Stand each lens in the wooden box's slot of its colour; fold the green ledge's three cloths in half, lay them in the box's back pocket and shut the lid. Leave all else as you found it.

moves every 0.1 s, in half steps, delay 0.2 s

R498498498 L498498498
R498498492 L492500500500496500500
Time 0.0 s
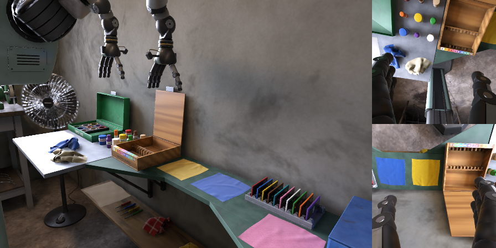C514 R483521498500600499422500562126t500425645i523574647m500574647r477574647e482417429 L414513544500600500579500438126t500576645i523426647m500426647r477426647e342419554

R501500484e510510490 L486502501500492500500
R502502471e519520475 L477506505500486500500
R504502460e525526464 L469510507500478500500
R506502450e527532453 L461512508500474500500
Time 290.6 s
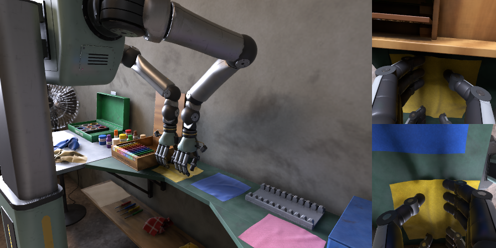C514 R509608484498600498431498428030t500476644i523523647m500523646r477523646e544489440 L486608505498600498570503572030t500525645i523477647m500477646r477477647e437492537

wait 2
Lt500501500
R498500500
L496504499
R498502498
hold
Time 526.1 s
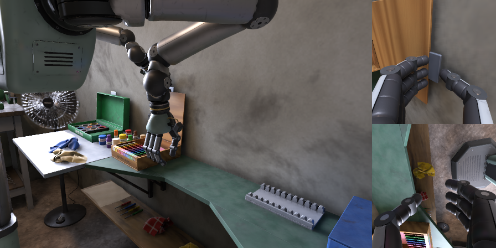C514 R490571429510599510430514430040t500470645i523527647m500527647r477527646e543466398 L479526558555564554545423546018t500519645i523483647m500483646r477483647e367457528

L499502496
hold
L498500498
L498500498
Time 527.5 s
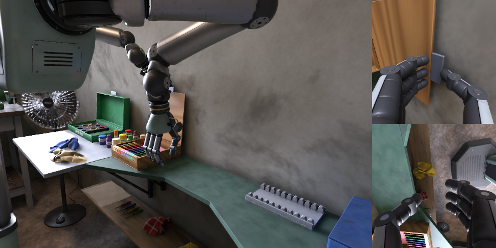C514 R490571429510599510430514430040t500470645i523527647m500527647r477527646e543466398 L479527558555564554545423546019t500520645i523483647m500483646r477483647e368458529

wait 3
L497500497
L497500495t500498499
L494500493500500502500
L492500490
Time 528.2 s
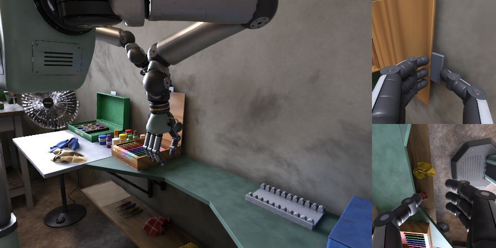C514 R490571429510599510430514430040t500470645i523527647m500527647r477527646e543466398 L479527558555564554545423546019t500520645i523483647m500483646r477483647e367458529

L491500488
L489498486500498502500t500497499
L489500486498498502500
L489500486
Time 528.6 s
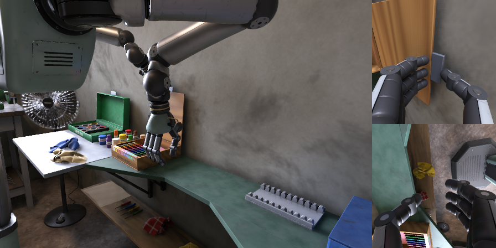C514 R490571429510599510430514430040t500470645i523527647m500527647r477527646e543466398 L478527556554564554546423545019t500520645i523483647m500483646r477483647e367458529

L487500486
L487500486
L487500486498500502500
L487500486t500497499
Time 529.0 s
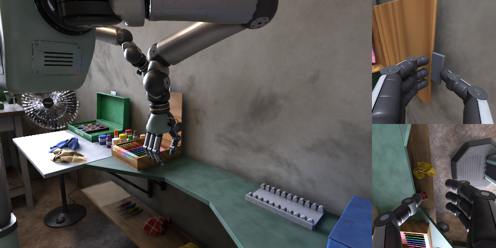C514 R490571429510599510430514430040t500470645i523527647m500527647r477527646e543466398 L475527554553565554546424546019t500519645i523483647m500483646r477483647e365457528

L489502486
L489502486498500502500
L487500486t500497500
L487500486
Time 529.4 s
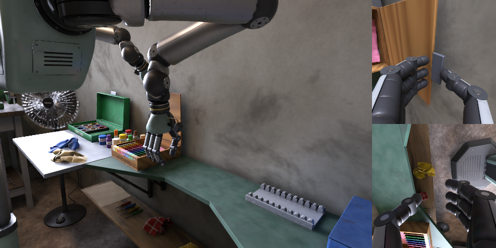C514 R490571429510599510430514430040t500470645i523527647m500527647r477527646e543466398 L473527551553566554546425547019t500519645i523483647m500483646r477483647e364457528

L487502486t500497500
L487502486498500502500
L487502486
L489502488
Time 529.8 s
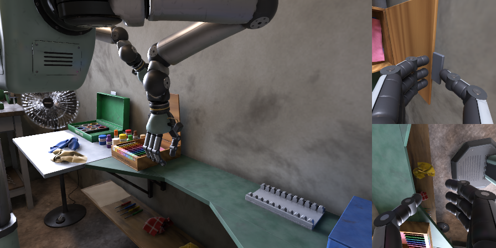C514 R490571429510599510430514430040t500470645i523527647m500527647r477527646e543466398 L470527549552566553547425547018t500519645i523483647m500483646r477483647e362457528

L489502488498500500500
L490502490
L492500491
L494500493500500502500t500499500
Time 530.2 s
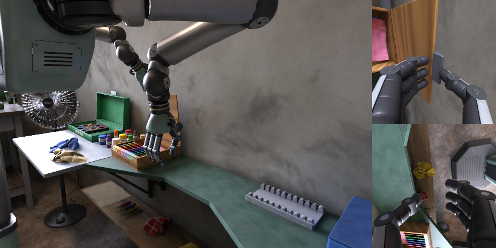C514 R490571429510599510430514430040t500470645i523527647m500527647r477527646e543466398 L468527546552567553547426548018t500518645i523483647m500483646r477483647e361457528

hold
hold
hold
L500498498t500500499
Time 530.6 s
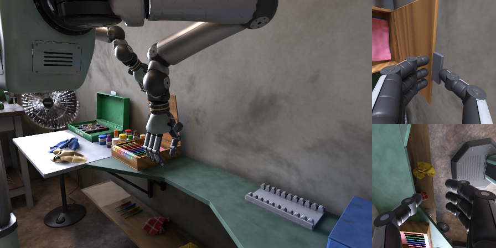C514 R490571429510599510430514430040t500470645i523527647m500527647r477527646e543466398 L467527545551568553548426548017t500518645i523483647m500483646r477483647e360457528

L500498500498502500500
L502496502
L503496503498500500500t500501500
L505496503
L507496505498500500500t500501501
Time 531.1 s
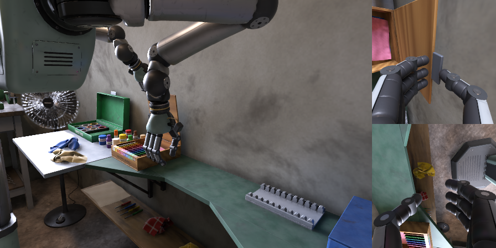C514 R490571429510599510430514430040t500470645i523527647m500527647r477527646e543466398 L467527546552568552548427548017t500518644i523483647m500483646r477483647e360457528

L507500505t500501501
L505502503500500502500
L502506502498500502500
L502508502
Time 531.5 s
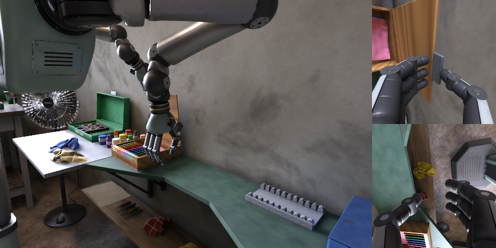C514 R490571429510599510430514430040t500470645i523527647m500527647r477527646e543466398 L468527547551569551549428549019t500519645i523483647m500483646r477483647e361457528

L500512500
L500516498498500502500
L498516498t500496499
L498518498t500494499
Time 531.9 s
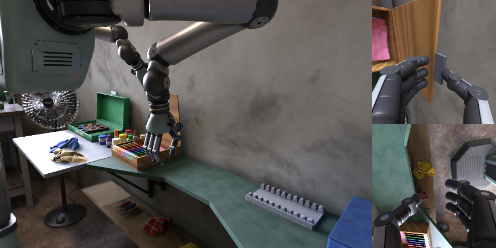C514 R490571429510599510430514430040t500470645i523527647m500527647r477527646e543466398 L469528548551569551549428549022t500523646i523483647m500483646r477483647e362457528

L498518498t500492498
L498518498497500505500t500490498
Lt500489498
Lt500487497
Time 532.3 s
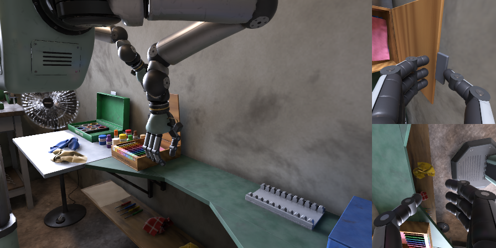C514 R490571429510599510430514430040t500470645i523527647m500527647r477527646e543466398 L469528548551569551549428549025t500525646i523483647m500483646r477483647e362457528

Lt500486497
Lt500485497
Lt500484497
Lt500484496
L497518497t500484496
L495516497
L495514497t500486496
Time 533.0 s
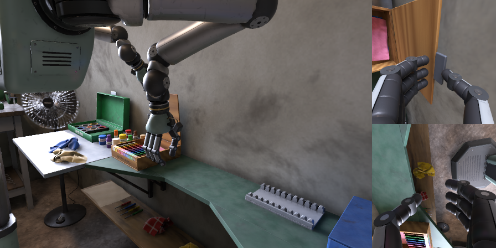C514 R490571429510599510430514430040t500470645i523527647m500527647r477527646e543466398 L469528548551569551548428549021t500522646i523483647m500483646r477483647e362457528

L495512495
L495510495
L492508493t500491498
L492506493t500494499
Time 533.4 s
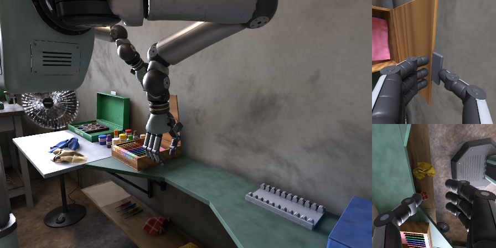C514 R490571429510599510430514430040t500470645i523527647m500527647r477527646e543466398 L469527547551570551549428550015t500516644i523483647m500483646r477483647e362457528

L492506491t500496500
L492506491t500499500
L492502491t500501501
L492500493t500502501
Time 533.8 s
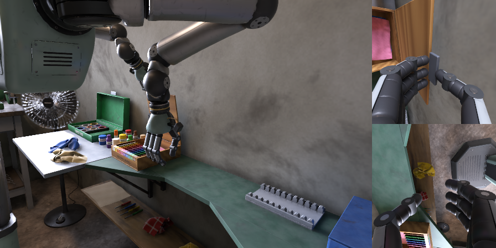C514 R490571429510599510430514430040t500470645i523527647m500527647r477527646e543466398 L467527546550570550550429550010t500511643i523483647m500483646r477483647e361456528

L495498495t500504501
L497494497t500505501
L497494497t500505501
L497494497t500505501
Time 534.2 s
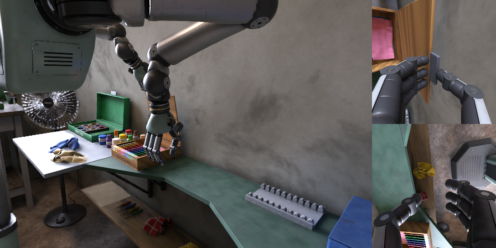C514 R490571429510599510430514430040t500470645i523527647m500527647r477527646e543466398 L466527545550571550550430550012t500512644i523483647m500483646r477483647e361456528

hold
hold
hold
L497502495
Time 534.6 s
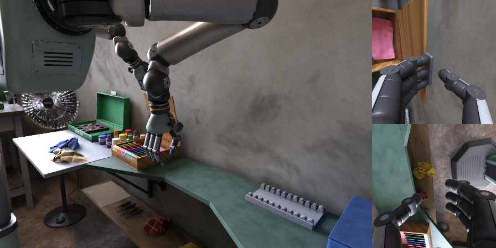C514 R490571429510599510430514430040t500470645i523527647m500527647r477527646e543466398 L466526545550571550550430550018t500518645i523483647m500483646r477483647e360455528

L492506490498500500500
L484510483
L481512477498500502500
L476516474497500505500
L474518473495500505500e496498499
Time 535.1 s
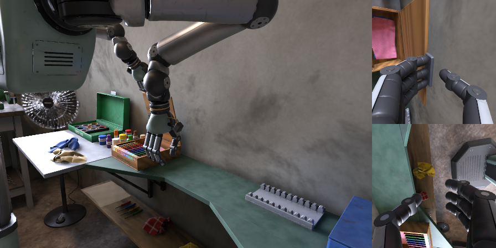C514 R490571429510599510430514430040t500470645i523527647m500527647r477527646e543466398 L464527543549572549550430551018t500518645i523483647m500483646r477483647e359456528

L473520471495500505500
L473518471495500505500
L473520471
L474520473497500503500
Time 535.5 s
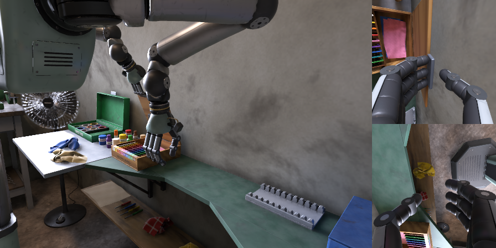C514 R490571429510599510430514430040t500470645i523527647m500527647r477527646e543466398 L459532537547575547553434553018t500518645i523483647m500483646r477483647e358456527

L474522473497500503500
L474524473
L476524472
L476524474
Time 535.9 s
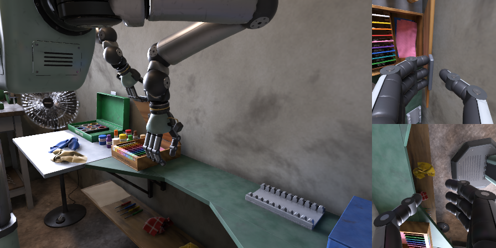C514 R490571429510599510430514430040t500470645i523527647m500527647r477527646e543466398 L453537532545577545554436555018t500518645i523483647m500483646r477483647e356458527

L476524474498500502500
L476526474
L478528474500500500500
L479530476e494512499
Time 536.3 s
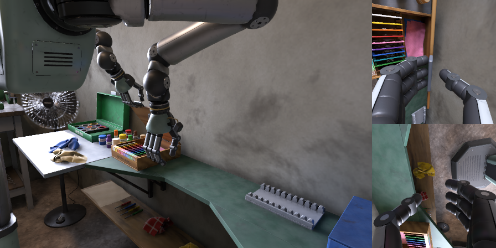C514 R490571429510599510430514430040t500470645i523527647m500527647r477527646e543466398 L448542526544578544555437555018t500518645i523483647m500483646r477483647e354461527

L479528478e492516500
L479528478e490522500
L479534478502500500500e489526498
L481532479502500498500e483526497
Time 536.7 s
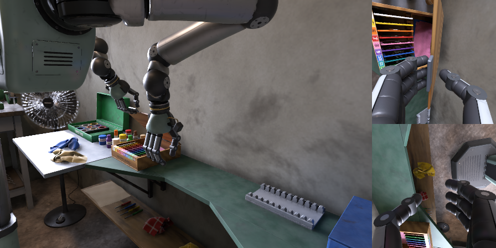C514 R490571429510599510430514430040t500470645i523527647m500527647r477527646e543466398 L443549522545578544555437555018t500518645i523483647m500482646r477483647e352465527

L481534479503500497500e480532494
L483534479503502495500e472530492
L484534481503502495500e463530489
L484534481503500497500e463538488
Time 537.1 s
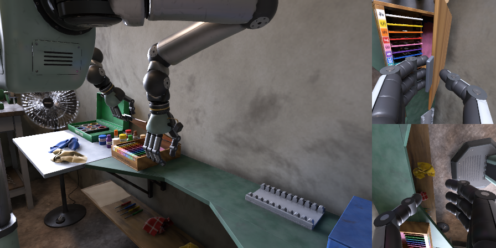C514 R490571429510599510430514430040t500470645i523527647m500527647r477527646e543466398 L439557517545577546554436554018t500518645i523482647m500482646r477483647e349471527

L486534481503500497500e464536485
L488536482503500495500e459542480
L488536484503500495500e467546480
L487536486503502495500e480546484
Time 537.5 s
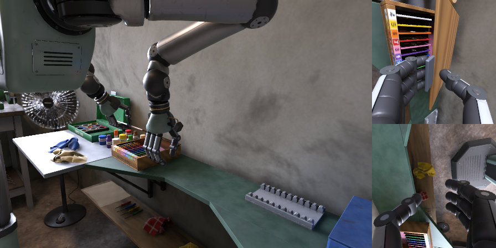C514 R490571429510599510430514430040t500470645i523527647m500527647r477527646e543466398 L436565514547575547553433553018t500518645i523482647m500482646r477483647e341478524

L489536488505502495500e495552487
L490536490507500492500e506556489
L492532491e510550490
L494526493505500495500e510540492
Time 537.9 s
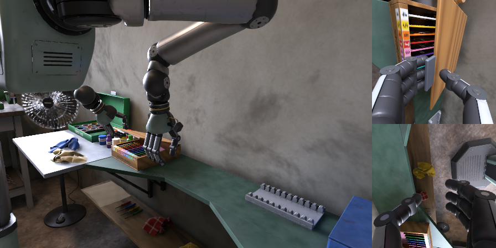C514 R490571429510599510430514430040t500470645i523527647m500527647r477527646e543466398 L433574511549572549551431551018t500518645i523482647m500482646r477483647e336489520

L499518494e509532492
L497512495503500497500e503524493
hold
hold
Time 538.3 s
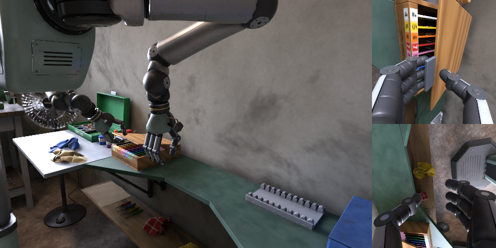C514 R490571429510599510430514430040t500470645i523527647m500527647r477527646e543466398 L432580510551569551549428549019t500518645i523482647m500482646r477482647e338498518

hold
Lm500501501
L499500496
L499504496m500501500
L499508494502500498500r500501500
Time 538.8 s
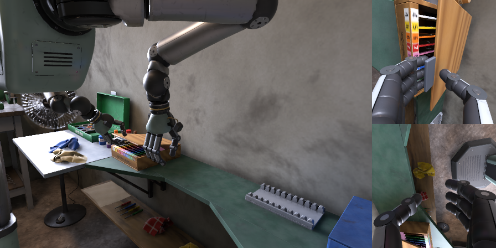C514 R490571429510599510430514430040t500470645i523527647m500527647r477527646e543466398 L431581510551569551548427549019t500518645i523482647m500482647r477482647e338499518

L499508494i500501500
L497510495502500500500e501514494
L497510495502500500500e498516492
L499508496502500498500e503514493
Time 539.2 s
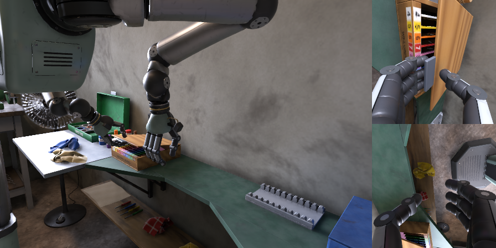C514 R490571429510599510430514430040t500470645i523527647m500527647r477527646e543466398 L431583510552568552548426548018t500518645i523482647m500483647r477483647e339501517

L499510496502500498500e503514493
L497510497e503512493
L499508496502500500500r500501499e501514494
L499508496504500499500
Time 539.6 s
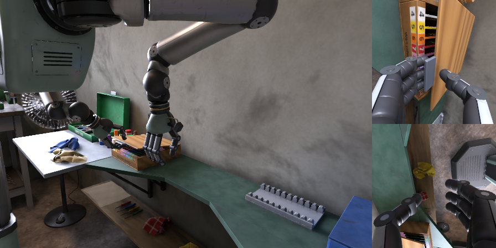C514 R490571429510599510430514430040t500470645i523527647m500527647r477527646e543466398 L431585509553567553547425547018t500518645i523483647m500483647r477483647e339504516

L497508495
L497510495502500498500
L499510496502500498500
L499510496502500498500e496512493
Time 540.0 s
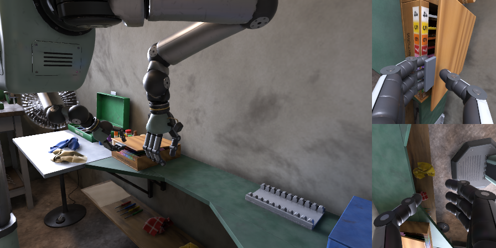C514 R490571429510599510430514430040t500470645i523527647m500527647r477527646e543466398 L431588509553565554546424546018t500518645i523483647m500483647r477483646e339507514

L497510497e494510491
L497508497e498510490
L499508496502500498500e503510495
L499510496r500501500
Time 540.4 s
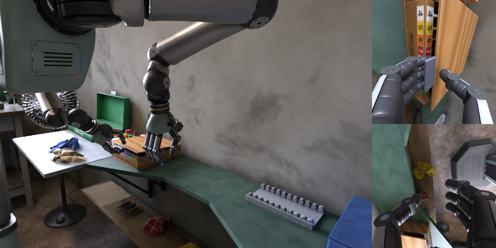C514 R490571429510599510430514430040t500470645i523527647m500527647r477527646e543466398 L431590509554564554545423546018t500518645i523483647m500483647r477483646e339510513

L497510497502500500500
L497508497502500500500
L499508496
L500508498
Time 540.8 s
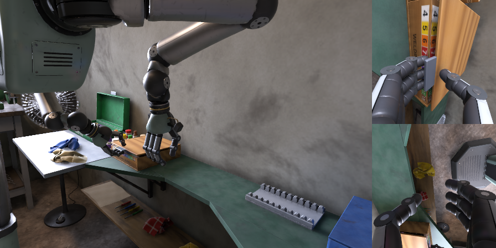C514 R490571429510599510430514430040t500470645i523527647m500527647r477527646e543466398 L430593509555563555545422545018t500518645i523483647m500483647r477483646e339512512

L500506498
L500504498
L500504498
L500504498
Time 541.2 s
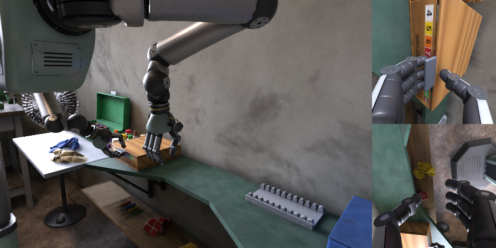C514 R490571429510599510430514430040t500470645i523527647m500527647r477527646e543466398 L430595509555563555545422544018t500518645i523483647m500483647r477483646e340513512

L499504496r500500501
L499504496
L500504498r500499500
L500502498
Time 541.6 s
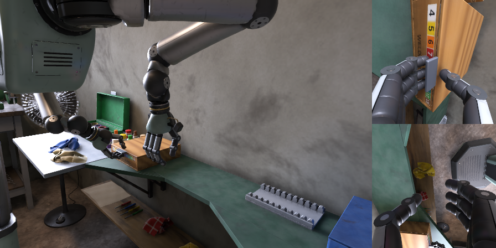C514 R490571429510599510430514430040t500470645i523527647m500527647r477527646e543466398 L430596508555563555545422544018t500518645i523483647m500483647r477483647e340514511

L500502498
L499502496
L499502496
L500504498
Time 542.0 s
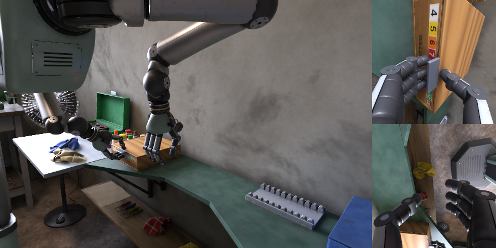C514 R490571429510599510430514430040t500470645i523527647m500527647r477527646e543466398 L431597509555563555545422544018t500519645i523483647m500483647r477483647e341514511

hold
L500498498
hold
hold
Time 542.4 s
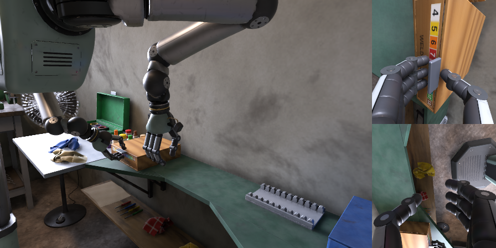C514 R490571429510599510430514430040t500470645i523527647m500527647r477527646e543466398 L430597508555563555544422544019t500520645i523483647m500483647r477482647e341515511

hold
Lt500498500
hold
Rt500499500i500502500m500502500r500502500 Lt500500499i500498500m500498500r500498500
Rt500495500i500505500m500505500r500505500 L494498493t500504500i500494500m500494500r500495500
Rt500492500i500509500m500509500r500509500 L490498490t500509499i500491500m500491500r500492500
Rt500489500i500511500m500511500r500511500 L484496483t500514500i500489500m500489500r500489500
Rt500488500i500512500m500512500r500512500 L479492478t500513500i500488500m500488500r500488500
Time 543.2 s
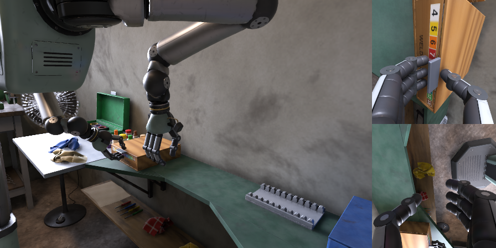C514 R490571429510599510430514430042t500469645i523529647m500529647r477529646e543466398 L430597508555563555545422544021t500520645i523482647m500481647r477481647e341515511

Rt500487500i500512500m500512500r500512500 L474490475t500513500i500488500m500488500r500488500e481508486
Rt500487500i500512500m500512500r500512500 L471486478t500512500i500488500m500488500r500488500e469506480
Rt500487500i500512500m500512500r500512500 L473478487t500512500i500488500m500488500r500488500
Rt500487500i500512500m500512500r500512500 L476470495t500512500i500488500m500488500r500488500
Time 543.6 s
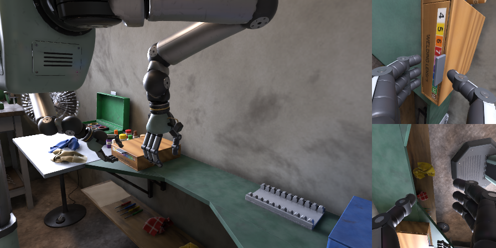C514 R490571429510599510430514430066t500458645i523542647m500542647r477542647e543466398 L426596504555563555545422545047t500533645i523469647m500468647r477468647e338516509

Rt500487500i500512500m500512500r500512500 L480466504t500513500i500488500m500488500r500488500
Rt500487500i500512500m500512500r500512500 L481464508498500500500t500513500i500488500m500488500r500488500
Rt500488500i500512500m500512500r500512500 L484464510t500513500i500488500m500488500r500488500
Rt500487499i500510500m500512500r500510500 L484464510t500514500i500488500m500488500r500488500
